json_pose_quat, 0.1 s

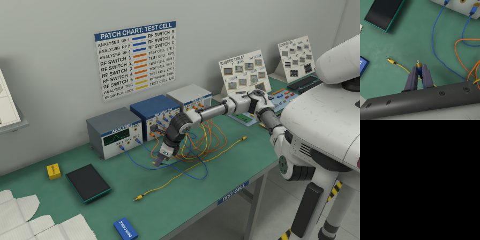R 689 252 902, 31 28 -91, 67 -74 0, 13. Base. Camera -65 755 1666, 66 -54 -52, -62 -78 2
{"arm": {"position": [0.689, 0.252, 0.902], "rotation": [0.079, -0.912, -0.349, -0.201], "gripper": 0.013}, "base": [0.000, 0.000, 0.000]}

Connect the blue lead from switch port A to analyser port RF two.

{"arm": {"position": [0.735, 0.251, 0.903], "rotation": [0.061, -0.937, -0.273, -0.211], "gripper": 0.000}}
